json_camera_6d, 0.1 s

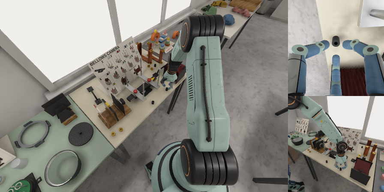R 184 -79 921, 0 56 83, -25 -80 54, 31, tips 0 -24 146, 20 12 146, -20 12 147. Base. Camera 771, 0 -56 -83
{"arm": {"position": [0.184, -0.079, 0.921], "rotation": [-0.969, 0.203, -0.140, -0.247, -0.804, 0.542], "gripper": 0.031, "thumb": [0.000, -0.024, 0.146], "index": [0.020, 0.012, 0.146], "middle": [-0.020, 0.012, 0.147]}, "base": [0.000, 0.000, 0.000]}

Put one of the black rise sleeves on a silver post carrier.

{"arm": {"position": [0.184, -0.075, 0.928], "rotation": [-0.969, 0.205, -0.141, -0.249, -0.803, 0.541], "gripper": 0.032, "thumb": [0.000, -0.024, 0.146], "index": [0.021, 0.012, 0.146], "middle": [-0.020, 0.012, 0.146]}, "base": [0.000, 0.000, 0.000]}
